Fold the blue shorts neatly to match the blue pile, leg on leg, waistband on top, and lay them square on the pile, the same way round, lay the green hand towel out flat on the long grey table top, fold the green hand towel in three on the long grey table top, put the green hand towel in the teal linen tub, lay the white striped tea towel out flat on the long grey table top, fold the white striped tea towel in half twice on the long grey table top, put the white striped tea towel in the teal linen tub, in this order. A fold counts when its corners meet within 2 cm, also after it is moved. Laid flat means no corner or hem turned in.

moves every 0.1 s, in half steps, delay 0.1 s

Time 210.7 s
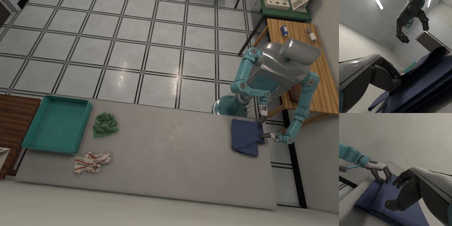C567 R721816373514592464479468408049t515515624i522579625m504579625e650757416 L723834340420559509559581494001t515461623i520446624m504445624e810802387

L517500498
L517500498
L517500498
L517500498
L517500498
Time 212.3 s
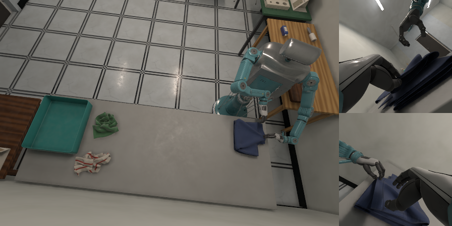C567 R721816373514592464479468408049t515515624i522579625m504579625e650757416 L733834339420559509559581495000t515461623i520446624m504446624e816800388

R502502499503500501500
R501508497507498501500
R503510496509498500500
R503510496509498500500
R505510497510498502500
R503510496510498502500
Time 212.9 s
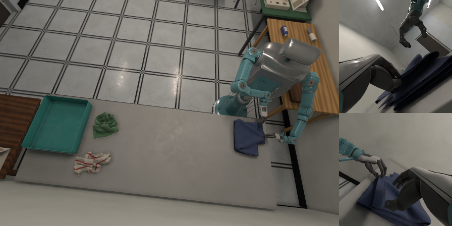C567 R722818373514594470480473406049t515515624i522579625m504579625e650756416 L733834339420559508559581495000t515461623i520446624m504446624e816800388

R503510496509498500500
R503510496509498500500
R501512497509498500500
R503512496507498501500
R501512497507500501500
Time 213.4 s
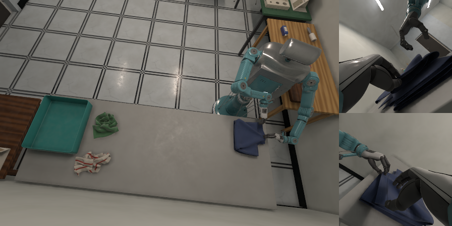C567 R722820372514597478482481404049t515515624i522579625m504579625e651756416 L733834339420559508559581495000t515461623i520446624m504446624e816800388

R504510498507500501500
R504510498507498501500
R503510496507498501500
R501512497
R502512499504498500500e504498498
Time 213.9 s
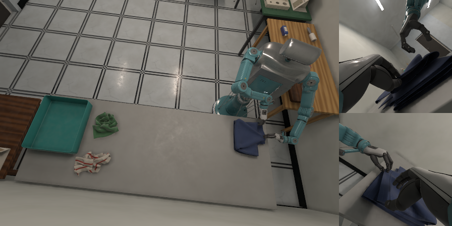C567 R723824372513598485483487402049t515515624i522579625m504579625e652757415 L733834339420559508559581495000t515461623i520446624m504446624e816800388

R502512499504498500500e504498498
R501510497504500500500e504500498
R502512499504500500500
R501512497
R499512498
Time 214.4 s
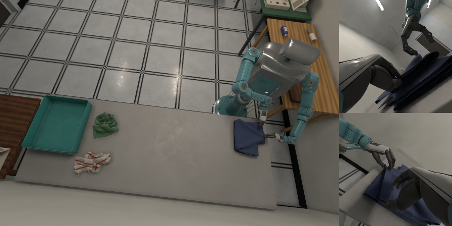C567 R723827372513599489484491402049t515515624i522579625m504579625e653757415 L733834339420559508559581495000t515461623i520446624m504446624e816800388

R500512500
R500512500502500499500
R500512500
R499512498
R499512498
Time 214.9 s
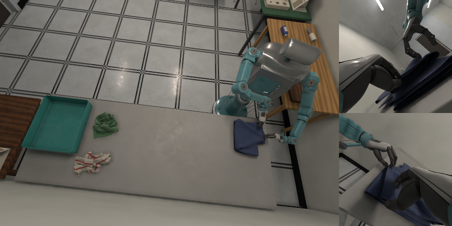C567 R723830372513599490484492402049t515515624i522579625m504579625e653759415 L733834339420559508559581495000t515461623i520446624m504446624e816800388

R500512500
R500512500
R500512500
R500510500
R500510500
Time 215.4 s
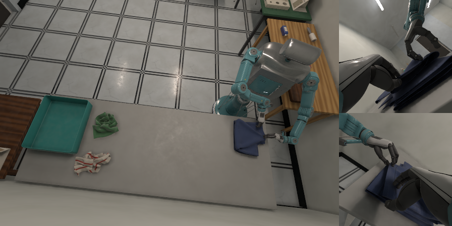C567 R723833371513599490484492402049t515515624i522579625m504579625e654762416 L733834339420559508559581495000t515461623i520446624m504446624e816800388

R502512499
R502512499e505500497
R500512500
hold
hold
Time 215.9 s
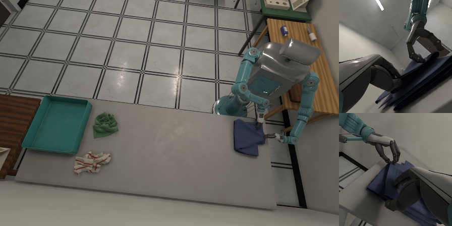C567 R723836371513599490484492402049t515515624i522579625m504579625e655763416 L733834339420559508559581495000t515461623i520446624m504446624e816800388

hold
R501502497501500502500t500502500i500498500m500498500
R500504496498500501500t501504500m500499500
R500504496t500502500m500499500
R498504496498500501500t500501500
R498502496498500501500t500505500i499496500m500499501
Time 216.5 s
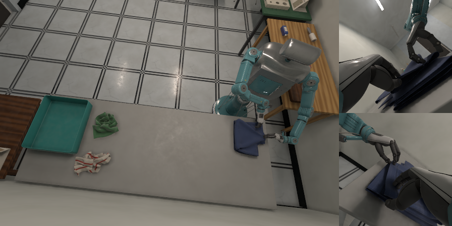C567 R723836371513599489484491402045t515517624i522577625m504577624e655763416 L733834339420559508559581495000t515461623i520446624m504446624e816800388

R500502496496500502500t500504500i500495500m500497501e496516506
Rt500504500i500495500m500497501
R499502498497500499500t500504500i500495500m500496501
R499502498497500499500m500496500
R499504498497500499500t500501500i500499500m501500500
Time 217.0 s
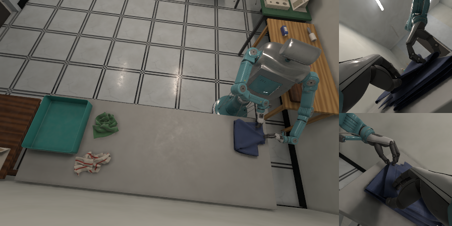C567 R723836370512598486484488402035t515522624i521571625m504572625e655765416 L733834339420559508559581495000t515461623i520446624m504446624e816800388

R500504500498500501500t500506499i500496499m500498500
R500502500498500501500t500507499i500495499m500498500
R500502500
R499502498497500499500t500505499i500497500m500497500
Ri500497500
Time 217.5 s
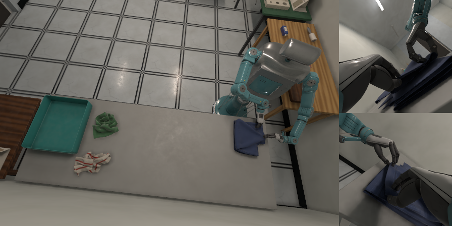C567 R723836369512598484484485402025t515528624i521566625m504570625e655766417 L733834339420559508559581495000t515461623i520446624m504446624e816800388

R499502498498502501500t500503500m500497500
R500502500498502501500i500498500
R500502500497500499500t500503500i500498500m500497500
Ri500498500m500497500
R499500498498500501500t500503499i500497499m500497499e498512505
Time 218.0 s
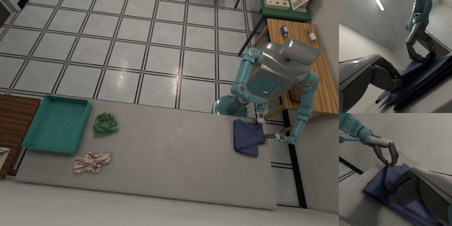C567 R723836369512597481484483403017t516533623i521562625m504567625e655766417 L733834339420559508559581495000t515461623i520446624m504446624e816800388

Rt500503499m500497499
Rm500497500
hold
Ri500499500
hold
R500502500i500498500
Rt500502500m500498499
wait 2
Rt500502500m500498500
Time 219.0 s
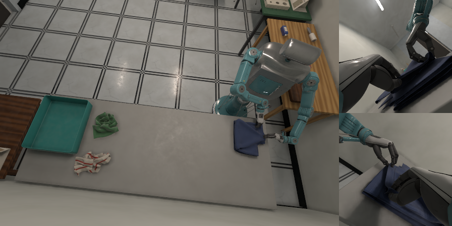C567 R723836368511597480484482403010t516536623i521558624m504563625e654768417 L733834339420559508559581495000t515461623i520446624m504446624e816800388

hold
Ri500498500
Rm500497500
Rt500502500
Rt500503499i500498499
Ri500497499m500497499
hold
Rt500503499
R500500500
R503498501
R504494500
R507492501
R509492500
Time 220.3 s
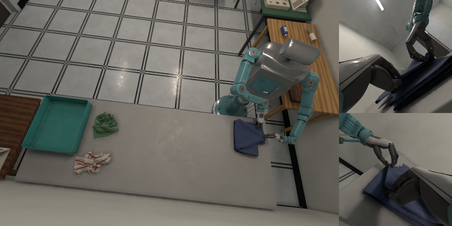C567 R723836369511597480484482403007t516537623i521557624m504561625e655768417 L733834339420559508559581495000t515461623i520446624m504446624e816800388

R513494500
R515496499
R516498501e510512502
R516500501e509518505
R516500501e509520505
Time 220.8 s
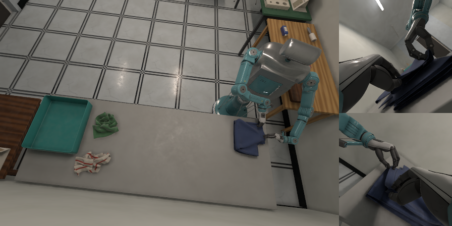C567 R726834369511597480484482403006t516537623i521557624m504560624e657768417 L733834339420559508559581495000t515461623i520446624m504446624e816800388

R515500499e509520505
R516500501e509520505
R516500501e511518504
R518500500e512518505
R515500499e510518506
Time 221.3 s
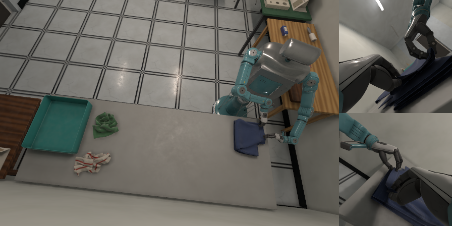C567 R730834369511597480484482403006t516537623i521557624m504560624e659774418 L733834339420559508559581495000t515461623i520446624m504446624e816800388

R513500500e510518506
R511500499e507518505 L500500500
R509500500e505516506
R507500501e503512505
hold
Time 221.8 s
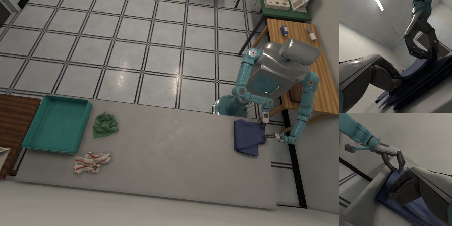C567 R734834368511597480484482403006t516537623i521557624m504560624e662778419 L733834339420559509559581495000t515461623i520446624m504446624e816800388

hold
hold
L498500501
R500498500 L497498499t500499500i501500500m500498500
L496498500t500504501i501496501m500495501
L496496500498500501500t500506501i500494501m500493501
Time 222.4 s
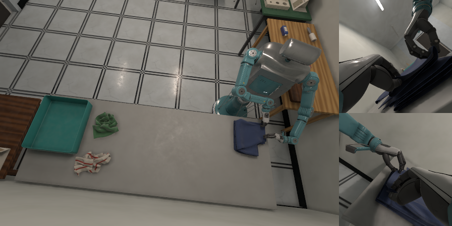C567 R734834369511597480484482403006t516537623i521557624m504560624e662779420 L733833338420559508559581495001t515461623i521445624m504445624e816800388

Lt500509501i500491501m500492501
L500496500t500504501i500496501m500497501
L502496499t500507500i500493500m500494500
L506496499t500503500i500498500m500498500
L513496498t500507500i500494500m500493500
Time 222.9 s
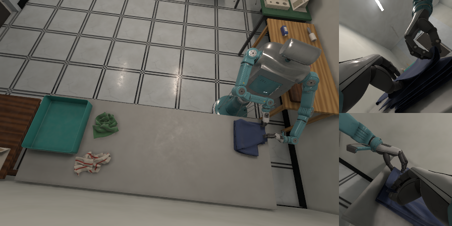C567 R734834369511597480484482403006t516537623i521557624m504560624e662779420 L733833338419559508558581494020t515470624i521436625m504436625e816800388

L518494496t500502500i500498500m500498500
L523494493t500505500i500495500m500495500
L531494491t500502500i500498500m500498500
L531496487t500504500i500497500m500497500
L526496480i500498500m500498500
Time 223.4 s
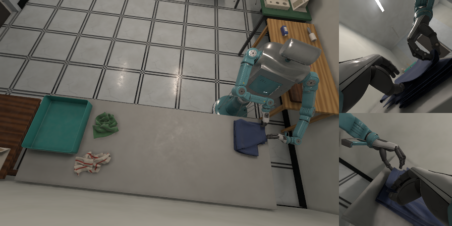C567 R734834369511597480484482403006t516537623i521557624m504560624e662779420 L739831337419559508558581494030t515476624i521431625m504430625e818799388

L515498472i500498500m500498500
L504498467501500497500
L497500463500500496500
L497500463499500494500i500499500
L496500464499500494500
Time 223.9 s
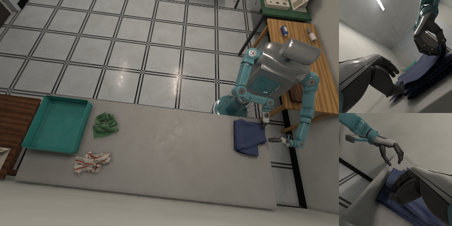C567 R734834369511597480484482403006t516537623i521557624m504560624e662779420 L741831329421560508560580494035t515478624i521428625m504428625e815797382

L496498464499498494500
L497498463499498494500
L497500463499500494500
L497502466499500494500
L496500469499500494500
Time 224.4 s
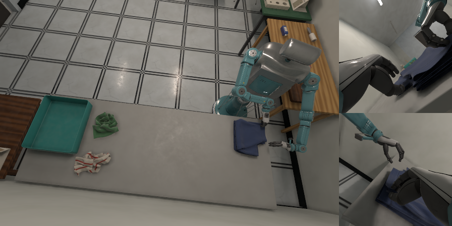C567 R734834369511597480484482403006t516537623i521557624m504560624e662779420 L740831319424564507564577494035t515478624i521428626m504428625e806792374

L497500475
L497500481
L499500489499500498500
hold
hold
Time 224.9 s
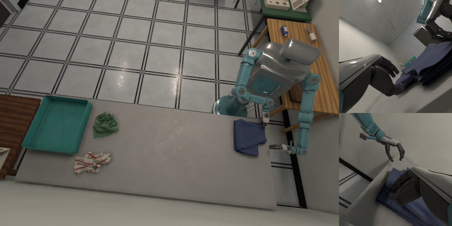C567 R734834369511597480484482403006t516537623i521557624m504560624e662779420 L740831314425566507566575493035t515478624i521428626m504428625e795785367

L495498503501500497500t500501500m500499500
L488492508500500496500t500503500i500498500m500498500
L483486515500500496500m500498500
L476482519500500496500i500498500m500498500
L468484520499500494500t500503500i500498500m500497500
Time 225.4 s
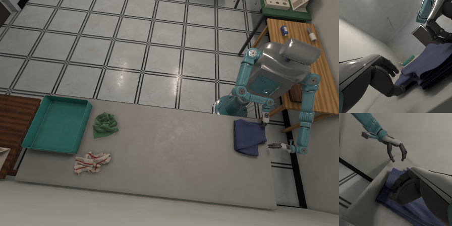C567 R734834369511597480484482403006t516537623i521557624m504560624e662779420 L738829316427568507568573493039t515480624i521426626m504426625e802789371

L464486522498498492500i500498500
L461486524500500491500t501504500i500496500m500496500
L461490521500500491500t501502500i500498500m500498500e513498505
L459496520500500491500t500504500i500496500m500496500e507498501
L458500519498500492500t500502500i500498500m500498500
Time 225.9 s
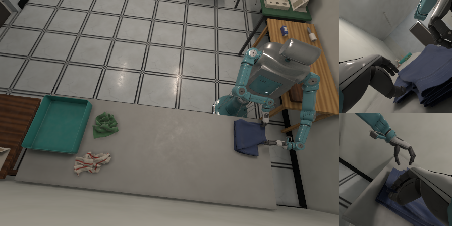C567 R734834369511597480484482403006t516537623i521557624m504560624e662779420 L727826322434574507574567493047t515484624i521422626m504422625e808791374

L461504517498500492500t500505500i500495500m500495500
L466506512499500494500t500502500i500498500m500498500
L473506509500500496500t500504500i500496500m500496500
L479506508500500496500
L488504504m500498500
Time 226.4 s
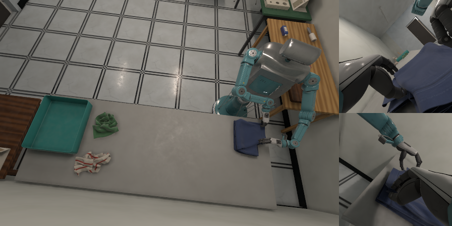C567 R734834369511597480484482403006t516537623i521557624m504560624e662779420 L718827326438578506578562493057t515489624i521417626m504417625e806792374

hold
hold
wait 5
L499502503
L499506503
L499506503
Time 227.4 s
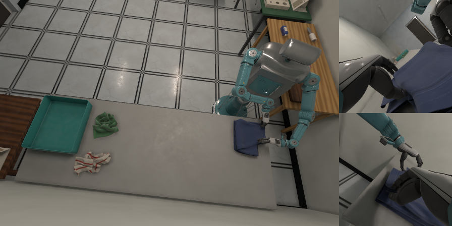C567 R734834369511597480484482403006t516537623i521557624m504560624e662779420 L717828326439579506579561493059t515490624i521416626m504416625e806792374

L499506503
L499506503
L499508503
L499508503
L498508501
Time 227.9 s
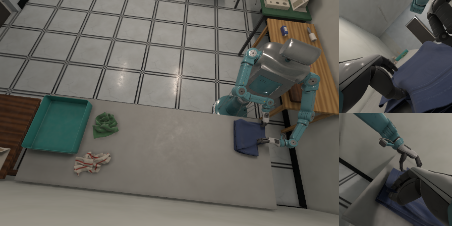C567 R734834369511597480484482403006t516537623i521557624m504560624e662779420 L717830327439579506579561493059t515490624i521416626m504416625e805793375

L500508500
L501508502t501501501
L499508503
L498506501
L500500500t501502500
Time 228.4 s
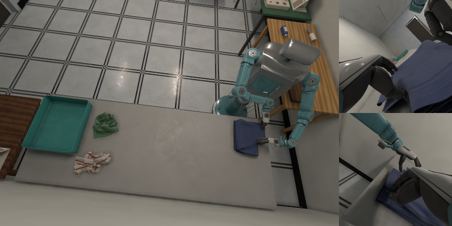C567 R734834369511597480484482403006t516537623i521557624m504560624e662779420 L717831327439579506579561493059t514490625i521416626m504416625e805793375

hold
hold
Lt501502500
hold
Lt502502500
hold
Lt502503500
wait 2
L503502501t501503499
L504502500
L509502500
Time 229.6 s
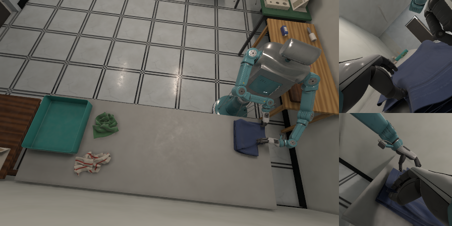C567 R734834369511597480484482403006t516537623i521557624m504560624e662779420 L717831327439579506579561492060t515490624i521416626m504416625e805793375

L509502500
L509500500
L509502500
L509502500t501503501
L509502500t500503501
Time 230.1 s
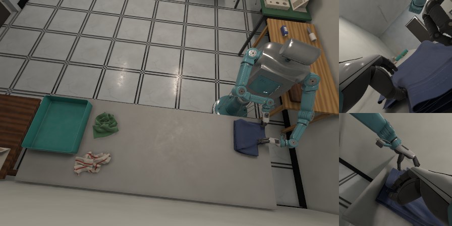C567 R734834369511597480484482403006t516537623i521557624m504560624e662779420 L720832327439579506579561493059t516490624i521416626m504416625e806793376

L509502500
L509502500
L509502500
L508502498t500505500
L506502499
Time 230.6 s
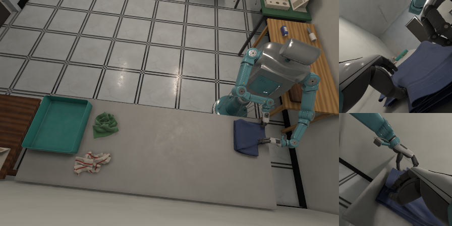C567 R734834369511597480484482403006t516537623i521557624m504560624e662779420 L721832327439579506579561493058t516489625i521416626m504416625e808793376

Lt499506500
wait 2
L502502499t499507500
L506502499t499507499
L509502500
L511502499t499507499
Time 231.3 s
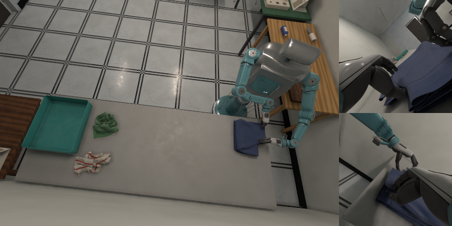C567 R734834369511597480484482403006t516537623i521557624m504560624e662779420 L723831327439579506579561493059t515490624i521416626m504416625e808793376

L511502499
L511502499
L511502499
L511502499
L512504501
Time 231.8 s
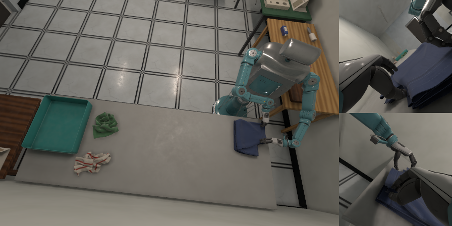C567 R734834369511597480484482403006t516537623i521557624m504560624e662779420 L725831327439579506579561493060t515491624i521416626m504416625e810793377

L512504501t500506500
L512502501
L511502499
L509502500
hold
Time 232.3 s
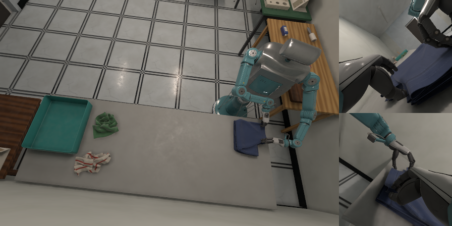C567 R734834369511597480484482403006t516537623i521557624m504560624e662779420 L728831327439579506579561492061t515491624i521416626m504416625e812793377

Lt500504501
Lt501501501
Lt501499501
L500500500t501498500
L499496498t501497500
L500490496t501496500
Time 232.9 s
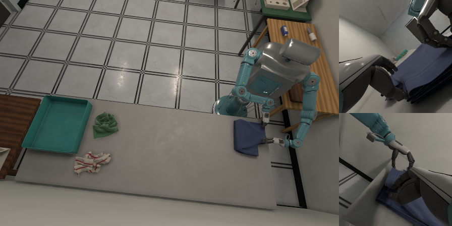C567 R734834369511597480484482403006t516537623i521557624m504560624e662779420 L728832327439579506579561493064t515495625i521416626m504416625e812793377

L502486490t500497500
L506486486
L509488482
L511490481
L515492481
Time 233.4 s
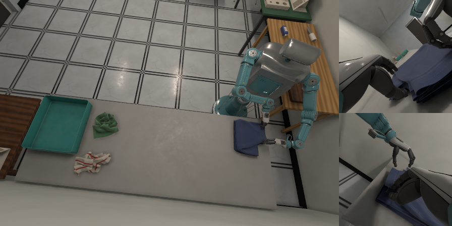C567 R734834369511597480484482403006t516537623i521557624m504560624e662779420 L729829324439579506579561493061t515492625i521416626m504416625e812791376

L519496484499502503500
L522498485
L520498486500500504500
L522500487501500506500
L524500490501500506500
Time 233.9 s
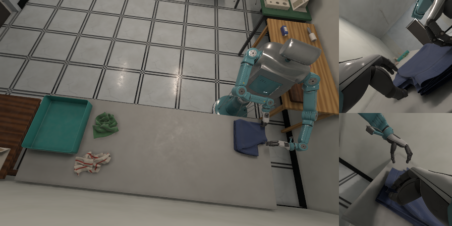C567 R734834369511597480484482403006t516537623i521557624m504560624e662779420 L734827320437578506577563492061t515492625i521416626m504416625e810790374

L522500491500500504500
L520502495500500504500
L514500497500500504500
L510502497
hold
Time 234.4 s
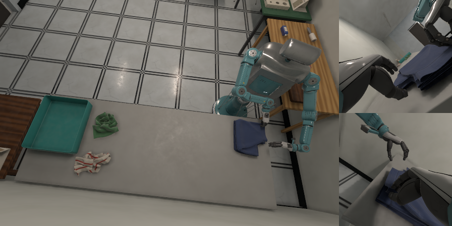C567 R734834369511597480484482403006t516537623i521557624m504560624e662779420 L739827318433574506574567492061t515492625i521416626m504416625e810790374

hold
L500500500
hold
Rt500502500
R499500503t500499500i500501500m500501500e498510505
R499502507t499494501i500506501m500504501e496518511
R498502510499500498500t499492501i500508501m500505501e495520513
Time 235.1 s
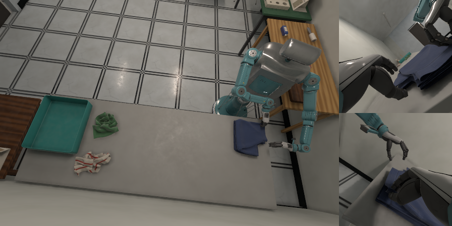C567 R734834369511597480484482403007t516537623i521558624m504560624e662779420 L740827318433574506574567492061t515492625i521416626m504416625e810790374

R498502510t500492501i500507501m500505501e495516512
R499502507t500493501i500506500m500505500
R501502506i500504500
R501500506t500495500i500505500m500505500
R501500506m500503500
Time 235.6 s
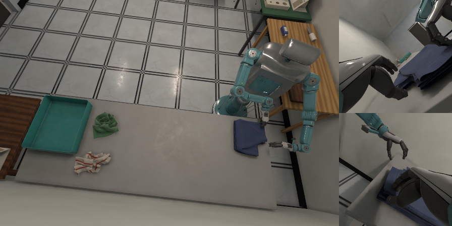C567 R734835371512597480484482403026t515526624i521568625m504568625e661783422 L740827318433574506574567492061t515492625i521416626m504416625e810790374

R500500504t500494500i500505500m500505500
R500498504t500496500m500503500
R501492506t500494500i500505500m500505500
R500482504t500497500
R499468503t500496500i500504500m500504500
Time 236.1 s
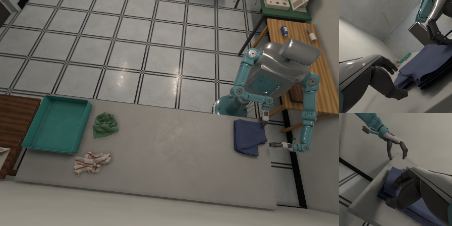C567 R734833373512597480484482403040t515519624i521574625m504574625e661783423 L740827318433574506574567492061t515492625i521416626m504416625e810790374

R496458502
R493454499
R488454495497500499500e485476492
R484458490495500498500e481474494
R481462489495500498500
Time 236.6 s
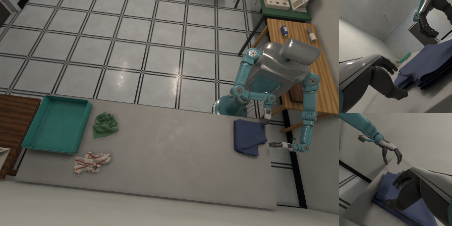C567 R732822372513597479484481403046t515516624i521577625m504577625e658779421 L740827318433574506574567492061t515492625i521416626m504416625e810790374

R480466487496500497500
R479472486496500497500
R485480487496500497500
R488488490497500499500
R493494495497500499500
